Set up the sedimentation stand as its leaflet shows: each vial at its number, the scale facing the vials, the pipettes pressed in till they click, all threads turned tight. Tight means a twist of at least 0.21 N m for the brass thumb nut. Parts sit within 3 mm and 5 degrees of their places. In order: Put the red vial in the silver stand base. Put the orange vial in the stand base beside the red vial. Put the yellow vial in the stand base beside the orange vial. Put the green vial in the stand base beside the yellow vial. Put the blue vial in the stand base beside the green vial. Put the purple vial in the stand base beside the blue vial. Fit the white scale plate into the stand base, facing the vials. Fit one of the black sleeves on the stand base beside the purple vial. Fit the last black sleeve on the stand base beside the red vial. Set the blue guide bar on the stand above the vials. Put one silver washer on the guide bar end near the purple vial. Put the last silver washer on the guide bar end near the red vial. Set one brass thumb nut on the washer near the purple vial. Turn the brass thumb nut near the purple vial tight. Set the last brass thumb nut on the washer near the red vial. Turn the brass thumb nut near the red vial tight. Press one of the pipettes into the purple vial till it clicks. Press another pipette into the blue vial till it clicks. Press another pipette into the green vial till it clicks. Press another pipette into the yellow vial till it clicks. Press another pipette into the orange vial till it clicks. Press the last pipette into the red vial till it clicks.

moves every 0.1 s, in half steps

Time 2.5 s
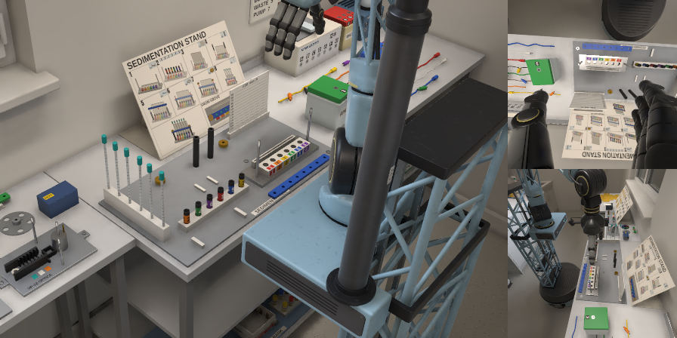C537 R542697658500600500434501425152t500408676i530590678m500590678r470590678e565576557

hold
Ri500503499r500503499
Ri500513494r500513494
Ri500520490r500520490
Ri500528483r500528483
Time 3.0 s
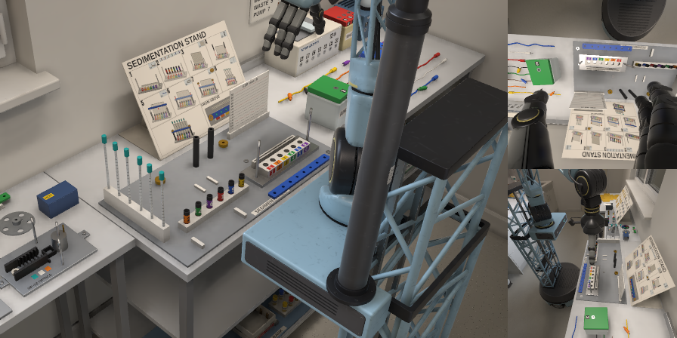C537 R542697658500600500434501425152t500408676i530606671m500590678r470606671e565576557

Ri500521485r500521485
Ri500511491r500511491
Ri500505496r500505496
hold
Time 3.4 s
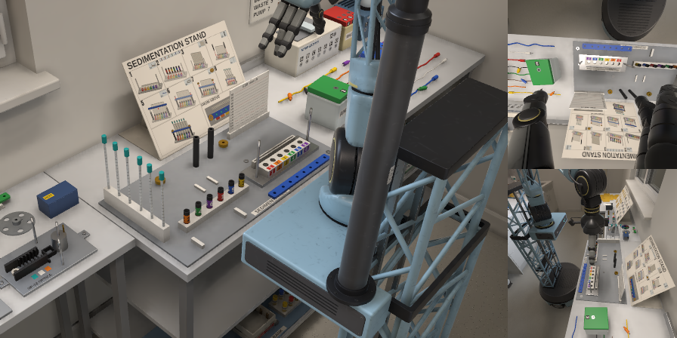C537 R542697658500600500434501425152t500407676i530619662m500590678r470619662e565576557

Ri500507494r500507494
R498506496500502500500t500504500m500497500
R491516488500508500500t500507500i500503497m500493500r500503497
R483528475500516500500t500510500m500490500
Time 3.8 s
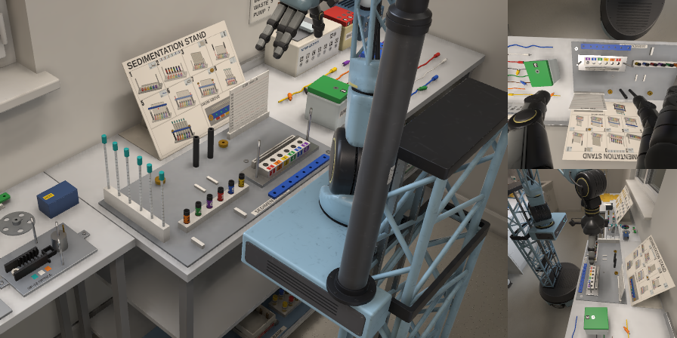C537 R541699657500600500432501427148t500413676i530624658m500584679r470624658e565576557

R472536462500526500500t500510499m500490499
R463540450500534500500t500510499m500490499
R459538444500536500500t500508500m500490500
R459534442500538500500t500507500m500490500
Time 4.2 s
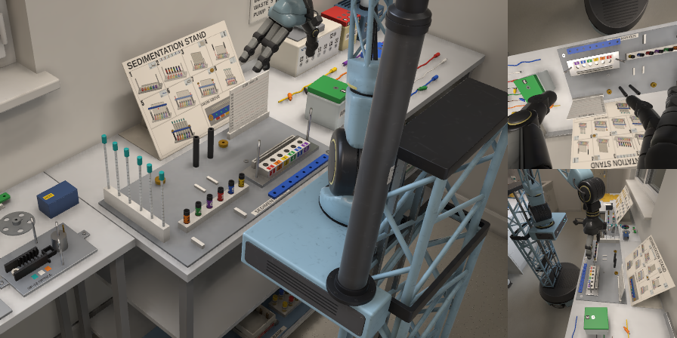C537 R534707647501600501416501445124t500424676i530625657m500571678r470625657e562575554

R459530444500538500500t500506500m500489500
R459526444500538500500t500507500m500489500
R459524444498538500500t500507500m500489500
R459524442498538500500t500508499m500489500
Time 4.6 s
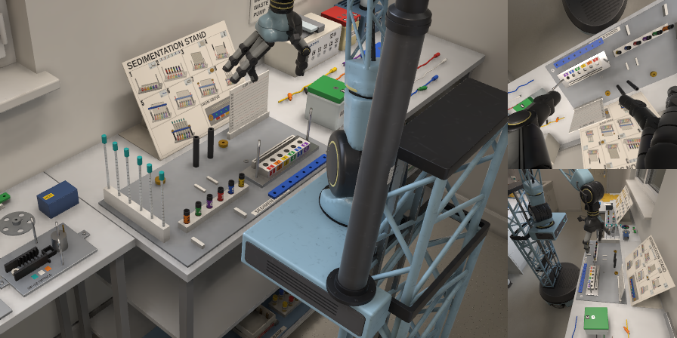C537 R525712635501600500405501470103t500431676i530625657m500558678r470625657e558573550

R459522444498538500500t500508500m500489500
R459520444500538500500t500509500m500489500
R459518444500538500500t500509500m500488500
R459518442500536502500t500509500m500488500
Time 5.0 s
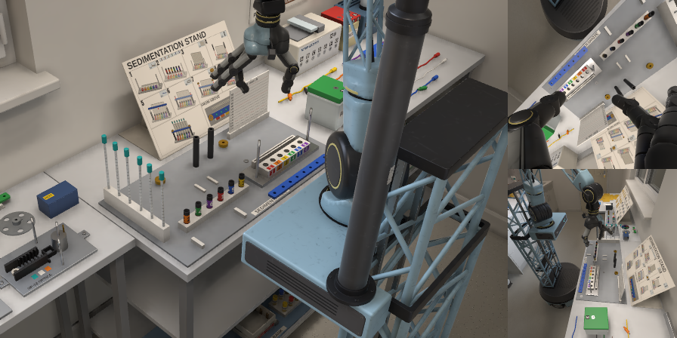C537 R517717624501600500400501497079t500441676i530625657m500544678r470625657e555572545

R459518442498536502500t500509500m500488500
R459516444500538500500t500509500m500488500
R459516444500538500500t500510500m500488500
R459516442500538500500t500511500m500495500
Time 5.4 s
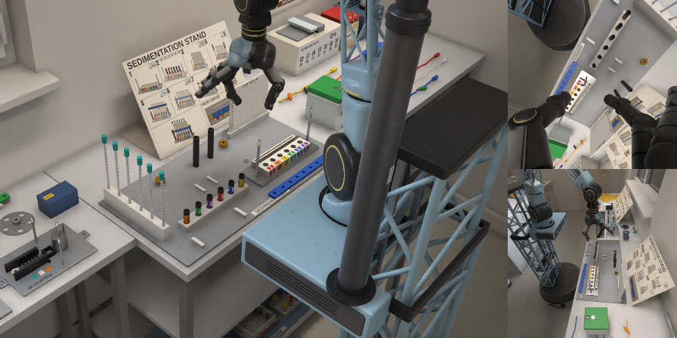C537 R508720612501600501403501523055t500451676i530625657m500530678r470625657e553571541

R459514442498538502500t500511500m500495500
R459512444498538502500t500512500m500496500
R459512446500538500500t500512500
R461512446500536500500t500512500
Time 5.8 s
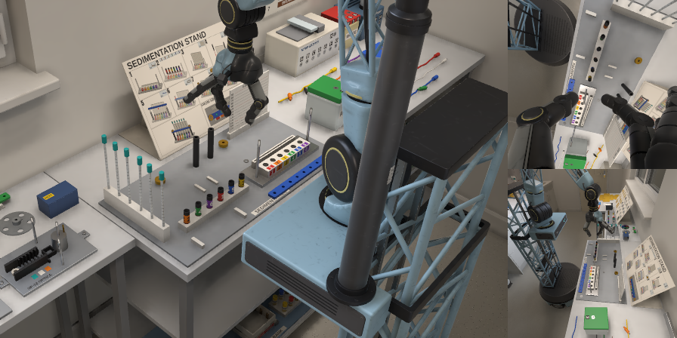C537 R500723601501600501413500549038t500465676i530625657m500526678r470625657e550571538

R463510450498534500500t500503499i500499501m500495499r500499501
R469508458498528502500t500507498i500494505m500487496r500494505
R476508467500522500500t500503500i500501500m500501500r500501500
R485512479500514500500t500503500i500501499m500501500r500501499
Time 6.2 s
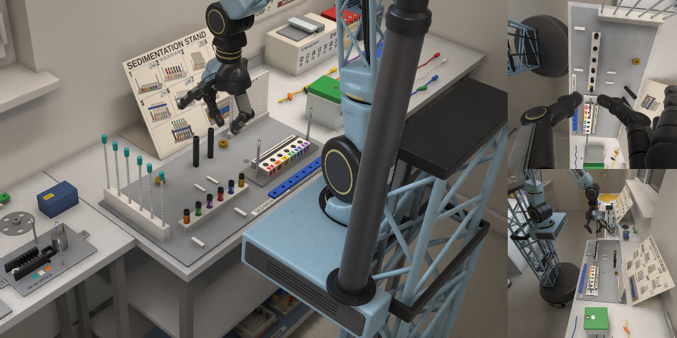C537 R494725593501600501423500564026t500471675i530622659m500520677r470622659e548571536

R491518488t500502501i500503497m500507502r500503497
R498518496498502502500
R500510500
R500504500
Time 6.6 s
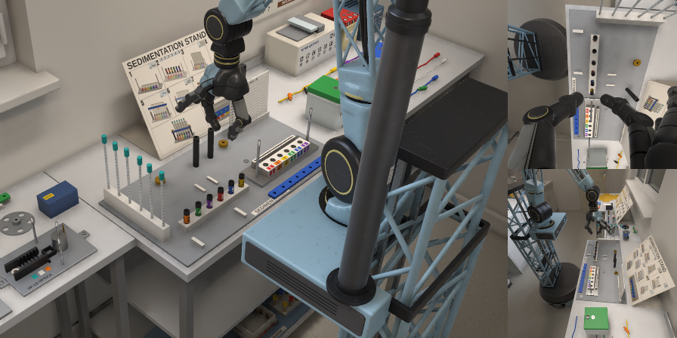C537 R493727592500600500425500566029t500472676i530624657m500525678r470624657e547571538

hold
hold
hold
R500512500
R500528500500498500500
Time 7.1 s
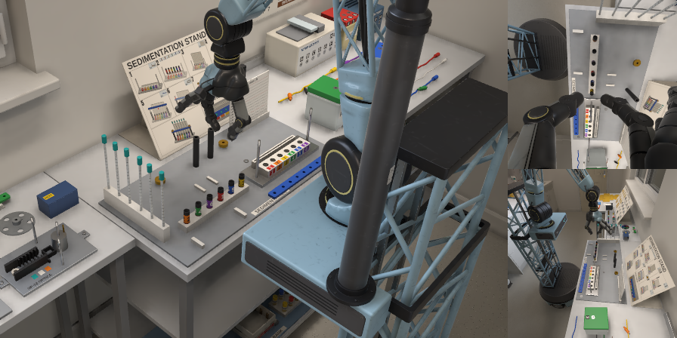C537 R493728592500600500425500566029t500472676i530625657m500525678r470625657e546571538

R500554500500494498500
R498574500502490500500
R498594500502488500500
R498600500500486500500
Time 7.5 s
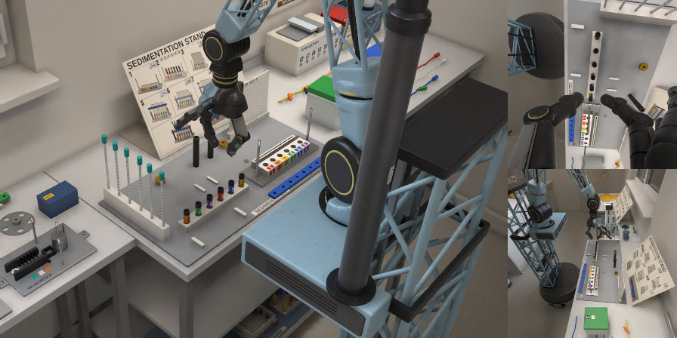C537 R493742592500600500421500561029t500472676i530625657m500525678r470625657e539576550

R498602500500486500500
R498596500500488502500
R500584500502490502500
R500570500502492500500
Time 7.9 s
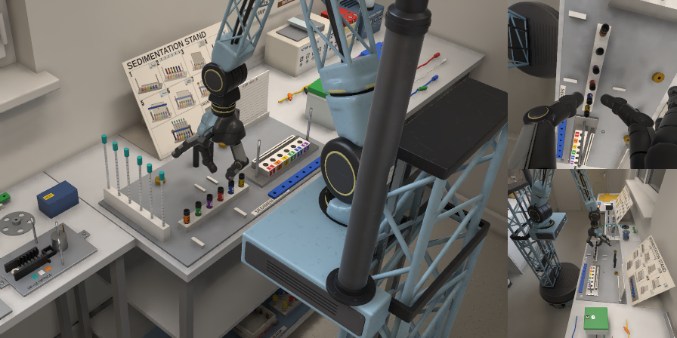C537 R493762592500600499416500554029t500472676i530625657m500525678r470625657e526586565

R500552500
R500538500
R502520500
R500508500
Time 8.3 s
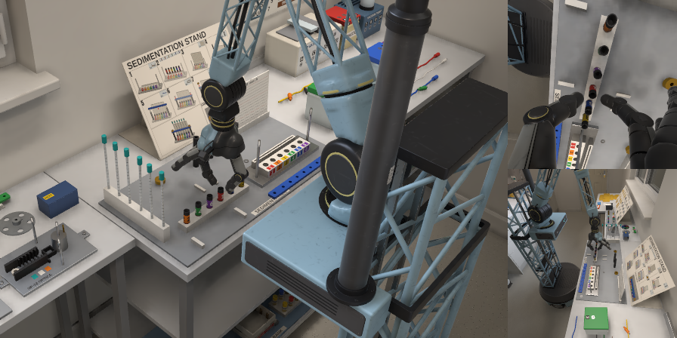C537 R493771592501600500415500552029t500472676i530625657m500525678r470625657e519591570

hold
R500500500
hold
hold
R500512500t500504500m500497500
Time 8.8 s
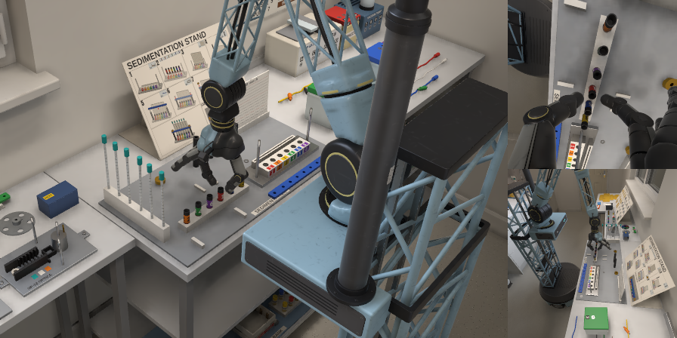C537 R493771592500600500415500552029t500473676i530625657m500525678r470625657e519591570

R498524500t500506500m500496500
R498528500m500495500
R500520502t500506500m500495500
R502510500t500506500m500495500
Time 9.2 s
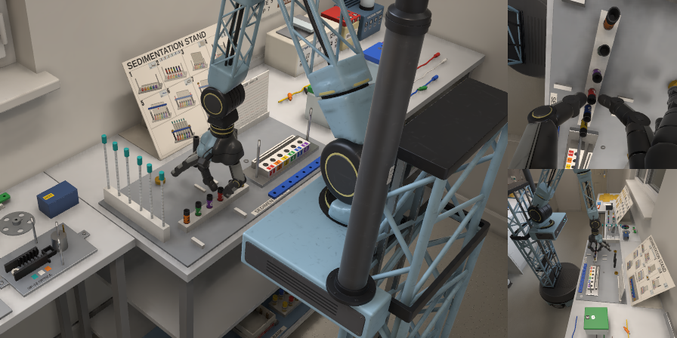C537 R493776592501600500415500552017t500479676i530625657m500519678r470625657e515595573

R500504500t500505500m500495500
Rt500505500m500495500
Rt500502499i500500501m500497499r500500501
Rt500506497i500497503m500490496r500497503
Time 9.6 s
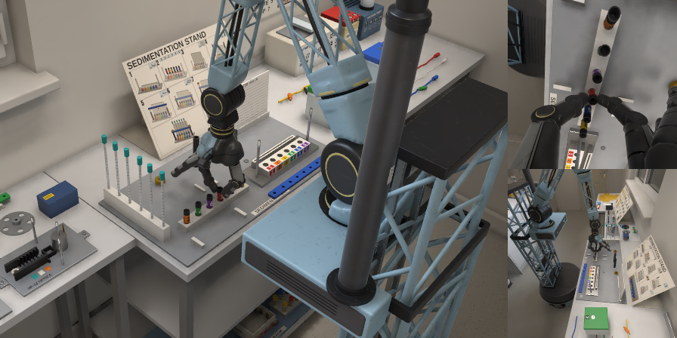C537 R492776592500600500415500552012t500482676i530625656m500517678r470625656e515595573

Rt500510495i500493506m500484493r500493506
Rt500511495i500493506m500483492r500493506
Rt500511496i500492506m500483493r500492506
Ri500492506r500492506
